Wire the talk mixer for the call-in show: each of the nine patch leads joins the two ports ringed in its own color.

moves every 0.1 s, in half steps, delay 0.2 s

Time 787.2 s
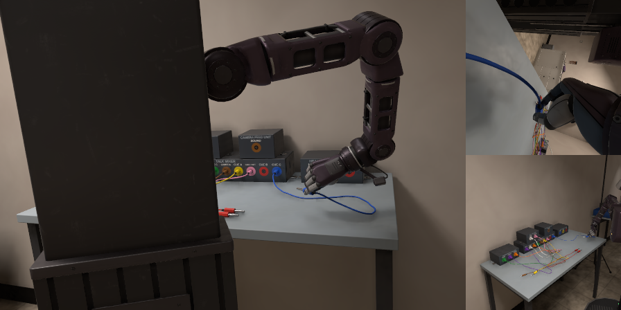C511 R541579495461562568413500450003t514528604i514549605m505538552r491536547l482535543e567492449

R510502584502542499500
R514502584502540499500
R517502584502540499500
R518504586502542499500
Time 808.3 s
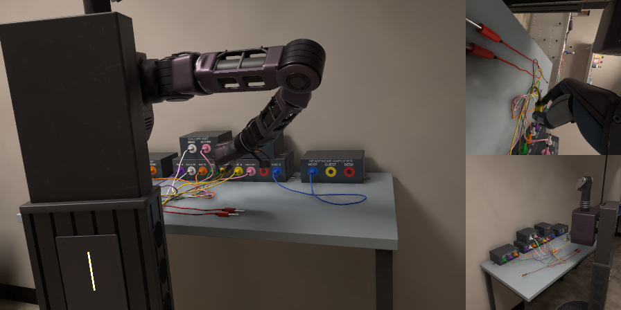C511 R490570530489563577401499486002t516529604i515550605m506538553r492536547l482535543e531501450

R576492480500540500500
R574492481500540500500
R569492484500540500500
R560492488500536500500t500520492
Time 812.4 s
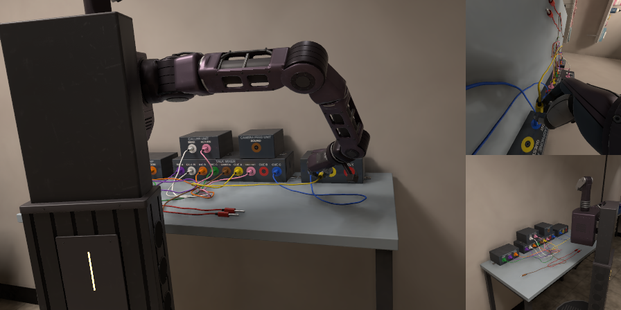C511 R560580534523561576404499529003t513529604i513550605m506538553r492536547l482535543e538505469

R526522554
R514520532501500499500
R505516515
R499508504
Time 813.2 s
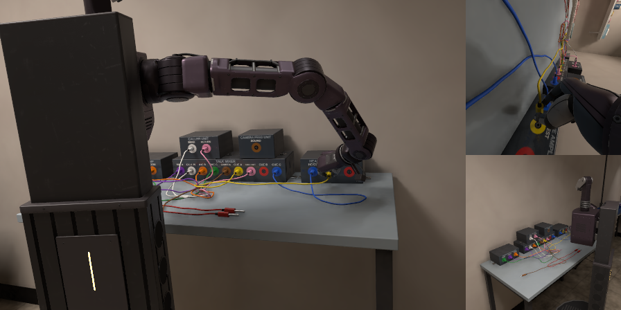C511 R568586549522560577404500527003t512528604i513550605m506538553r492536547l482535543e541510488

hold
hold
R497496497
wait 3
R497500503499506501500
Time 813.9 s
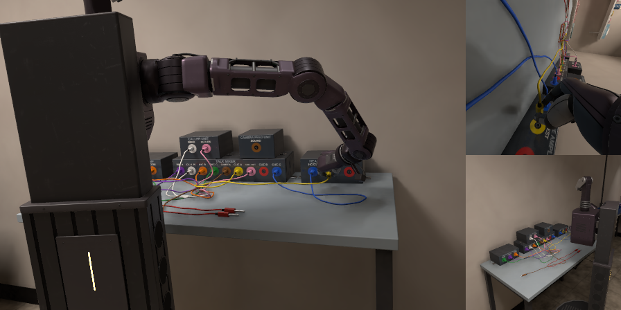C511 R568585548522560577404500527003t512528604i513550605m506538553r492536547l482535543e541509487

R496500504497512500500
R496498507497514500500
R499496510497510500500
R502498510t502521491
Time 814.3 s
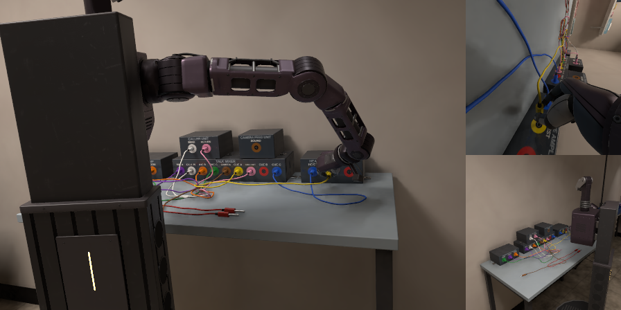C511 R568586549527561574406500534003t512528604i513550605m506538553r492536547l482535543e541509485

R502498510500502500500
R499498507
hold
hold
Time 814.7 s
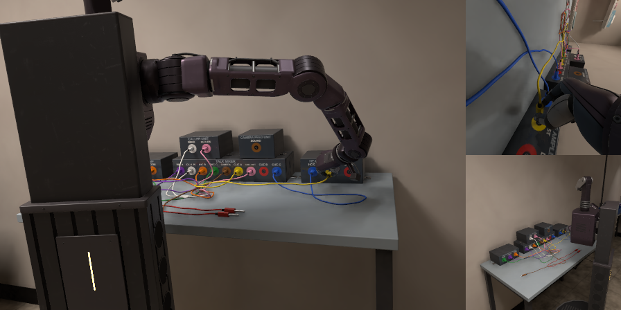C511 R569586551528562573407500536003t512528604i513550605m506538553r492536547l482535543e541509486

hold
hold
R496498496
R494498492
R492500488501502499500
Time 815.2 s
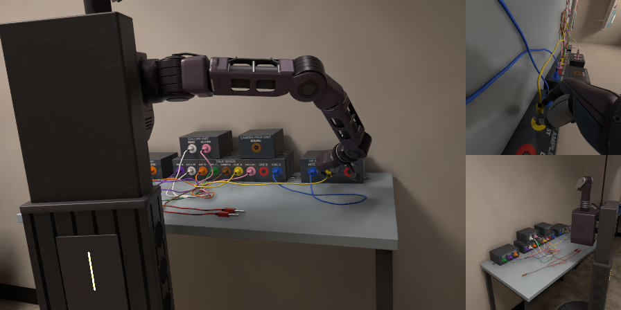C511 R568586551528562573407500536003t512528604i513550605m506538553r492536547l482535543e541509485

R492500488503504500500
R494500492
hold
Rt503522491i504479490
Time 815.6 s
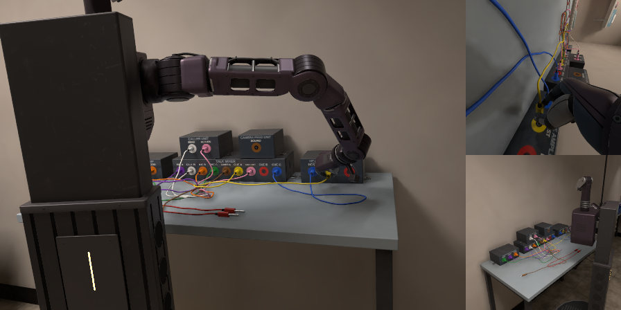C511 R567586548529561574407499538003t512528604i513550605m506538553r492536547l482535543e541508483

hold
hold
R499498504
R500498508
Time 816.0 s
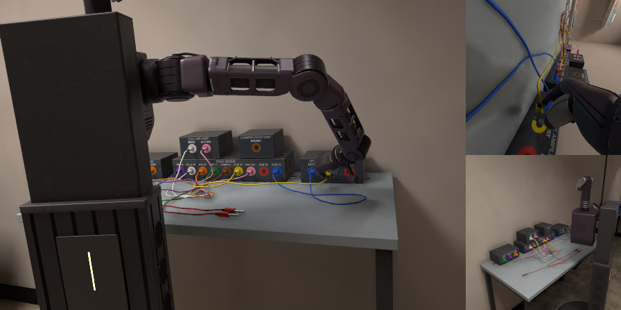C511 R567586548529561574407499538003t512528604i514550605m506538553r492536547l482535543e541508483

R502498513
R502498515
R505498518500502497500
R506498520
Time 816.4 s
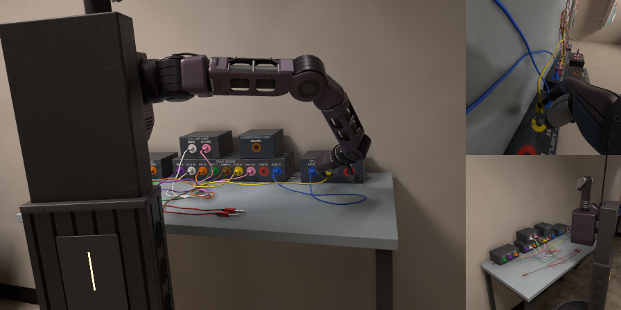C511 R568586551529561574407499538003t512528604i514550605m506538553r492536547l482535543e541508485

R504500520500500500500
R504500517
R502498513
hold
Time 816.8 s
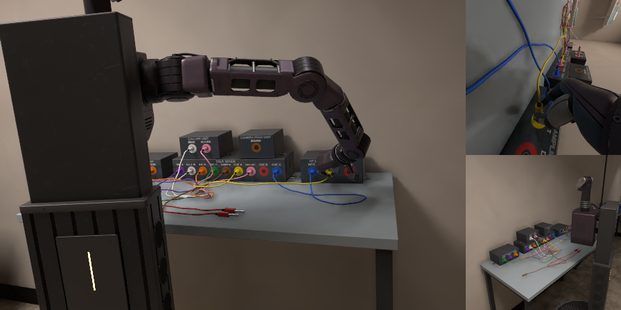C511 R570586554530561574408500538003t513528604i514550605m506538553r492536547l482535543e541509488

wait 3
Rt501511496i501489496
R499498501t499500500i500499500
Rt500498500i500502500
R499498499t500496500i500504500
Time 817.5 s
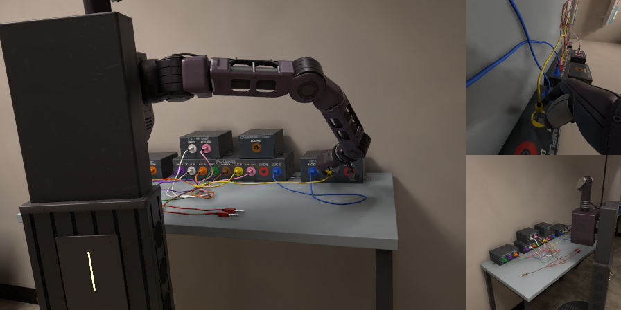C511 R570586554530561574408500538003t513528604i514550605m506538553r492536547l482535543e541509489

R495498493499498499500i500503500
R492498485t500498500
R489496479497496500500t500498500m500499502r500500501l500500501
R489496476496496502500i500501500m500500505r500499504l501498502
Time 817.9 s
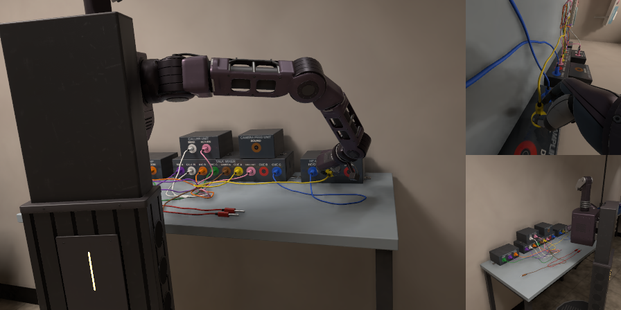C511 R569586553530561573407500537009t513524604i514554605m506538553r492536547l482535543e541509487

R491498483i499502500m500500505r500499503l500498504
R495498490m500500505r500498505l500499503
R496498496m500500502r500500503l500500502
Rm500500502r500501503l500501503
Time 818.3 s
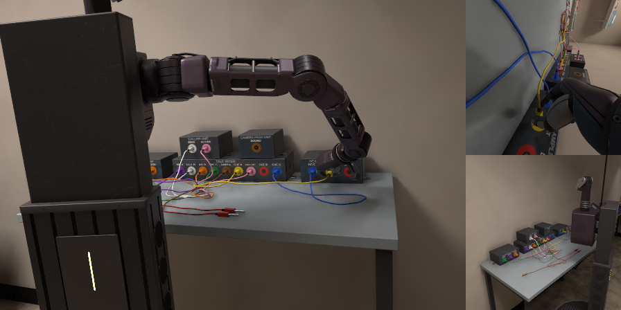C511 R568586549528562573407500536011t513523604i513555605m506537558r492535550l482533546e541508484

Rm499500502r500500502
Rt500504500i500496500m499500503r500499502l500500503
hold
Ri500496500
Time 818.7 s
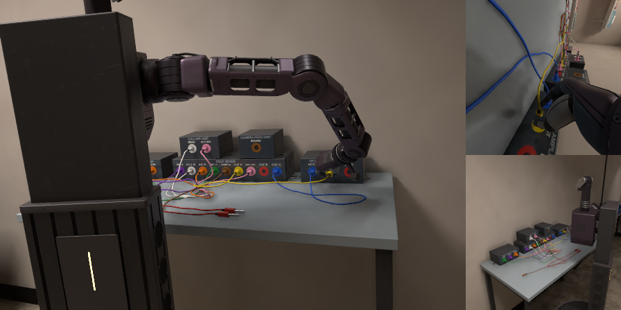C511 R568586549528563573407500536011t513523604i513556605m505537560r492535554l482534549e541508484

Rt499503500i500496500m500500501
Rt499503500i500496500
Rt500503500i501496500
Rt500503500
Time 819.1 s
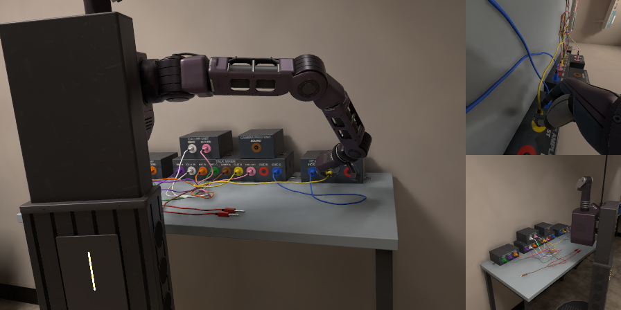C511 R568586549528563573407500536004t513527604i513551605m505537562r492534555l482533550e541508484

Ri500497499
Rt501508498i501491497m500500498r500500499l501500499
Rt502515494i503484493m500500497r500500497l501500498
R499498501t502519492i503481491
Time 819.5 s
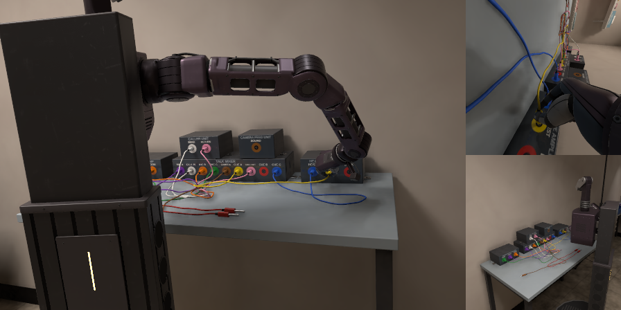C511 R568586549528563573407500536000t513530604i513548605m505537563r492534555l482533550e541508484

R500498506i503482491m500500497l500500498
R502498507i501482491r500500498l500500498
R505498515m500500497r500500498
R508500521i503482492r500500498l501500498
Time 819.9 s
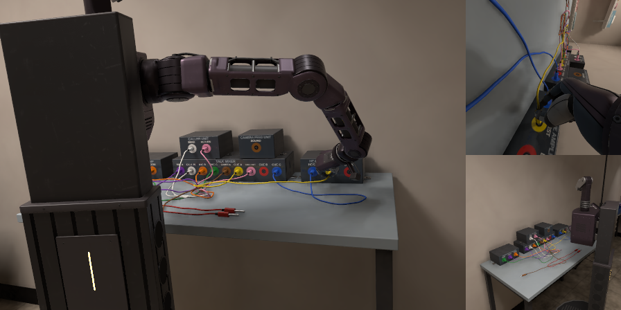C511 R568586549528563573407500536000t512533603i515546605m505537559r492534552l482533548e541508484

R511500526t502512496i502488495m500500497r500500498
R511500529t502506498i501493498r500501498l500500498
R513500531t502505499i501494498m500500499r500501500l500501499
R511500529i501492497m500500501e498514523
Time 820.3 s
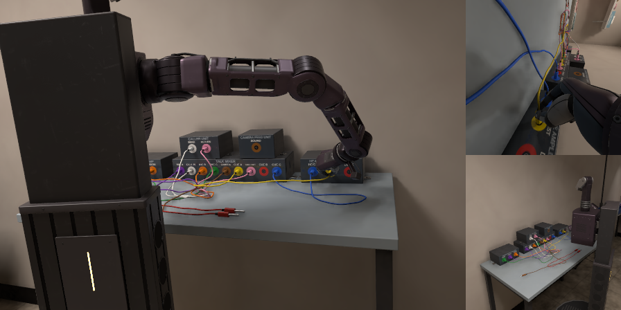C511 R569585552527563573406500535000t513532604i514547605m505537555r492534550l483533545e541509488

R514502529t500507498i501491497l500500501e497516521
R515504530
R515504530501502499500t499503498i500495498m500500502r499500501l500500501
R514504529t499495500i499504500m500499504r499500503l500499502
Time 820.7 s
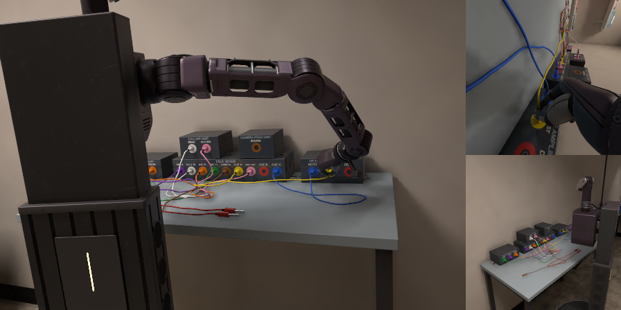C511 R569585552527563573406500534000t514532604i514547605m505537556r492534550l482534545e541511490

R510502525t499489501i498510501m500500503r500500503l501498503
R505502518t499488501i498511501m500501503r500500503
R500500511t499490501i497512502m500500502l500500501
R496500502t499496500i497509501m500500502r500500502l500500501
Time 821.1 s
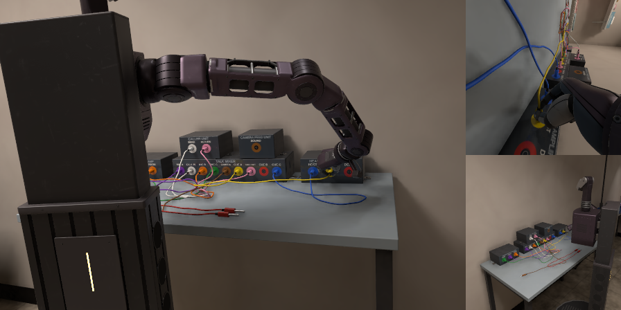C511 R570585553527563573406500534004t513526604i515549604m505537560r492534553l482532548e541510490

R490496488t500499500i499502500
R489494485t500501500i500498500m500500501l500500501
hold
hold
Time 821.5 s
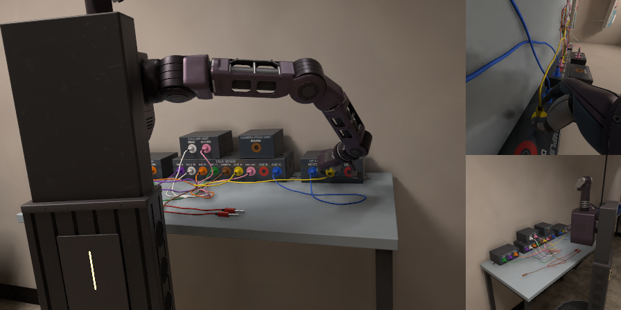C511 R569585553528562573406500535015t513520604i512560605m505537562r492534555l482532549e541509488

hold
hold
hold
R495490493t500499500i501500500
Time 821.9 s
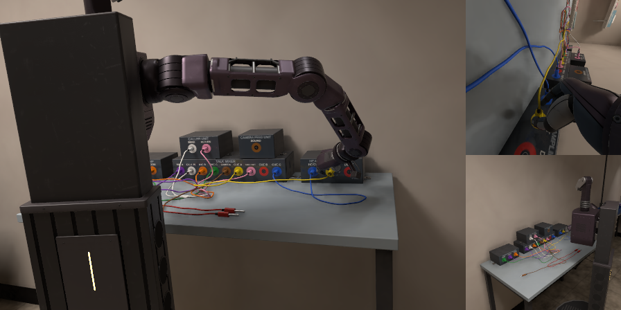C511 R569586553528563573406500535014t513521604i512558606m505537562r492534555l482532550e541509487

R492482485
R490468472500504500500
R493458461500512500500
R498452455500522500500i499500500
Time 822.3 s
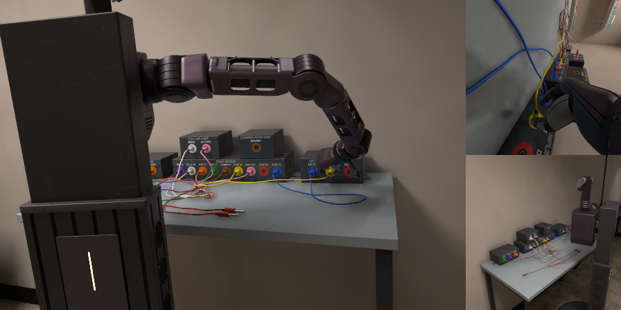C511 R568582550528563572407501536015t513520604i513558606m505537562r492534555l482532550e541506482

R504454452500530500500
R511460450500534500500
R515466448500536500500
R518478445500538500500
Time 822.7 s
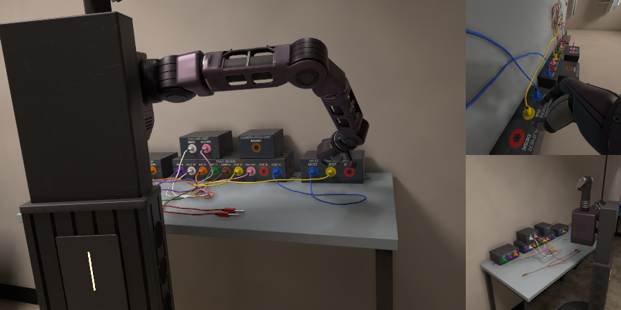C511 R570573538544563564417501556015t513520604i512559606m505537562r492534555l482532550e538498466

R516488444500538500500
R517496440500538500500
R520496440500538500500
R520498440500538500500
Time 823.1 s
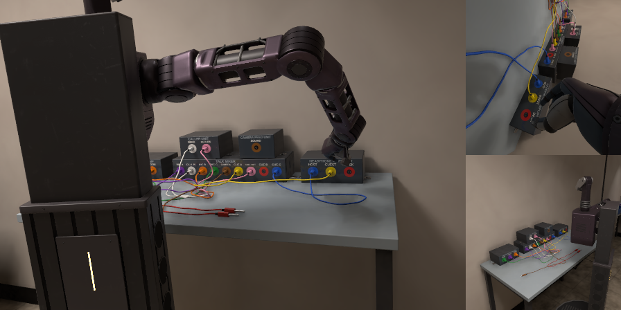C511 R574570527558563552433501574015t513520604i512559606m505537562r492534555l482532550e532495453

R519498441500538500500
R519498441500540500500
R520500440500540500500
R520500440500540500500
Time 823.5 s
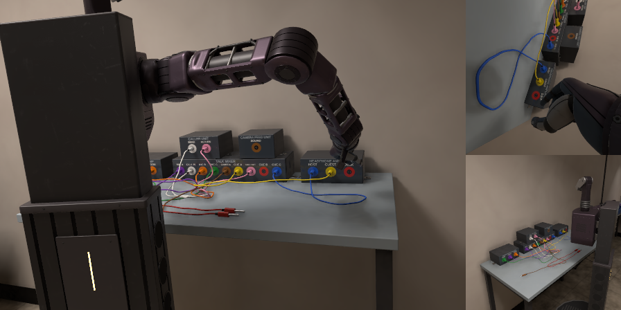C511 R580570512571563531460500592015t513520604i512559606m505537562r492534555l482532550e525498442

R522498441500538500500
R522498441500538500500
R519498441499538499500
R513498441499540499500
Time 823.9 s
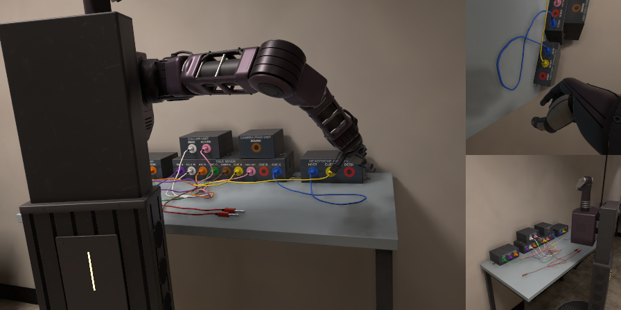C511 R584570500577563514482500598015t513520604i512559606m505537562r492534555l482532550e516504433

R507498442500538500500
R498498443499536501500e458536475
R489500447499534501500e475496483
R486498447500536500500e491460489
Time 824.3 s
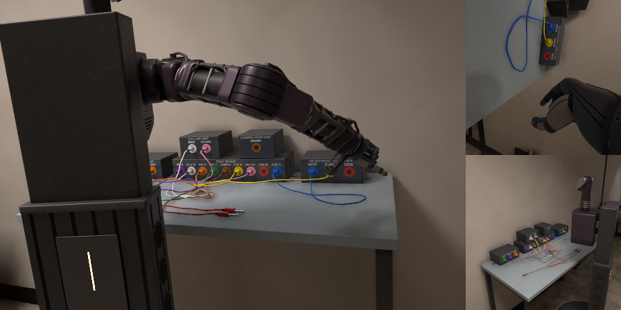C511 R586570487577563493509500600015t513520604i512559606m505537562r492534555l482532550e507514426

R486498444500536500500e498444493
R483496441501538499500e501442496
R482496440501538499500e499452499
R482496440500540500500e503456503
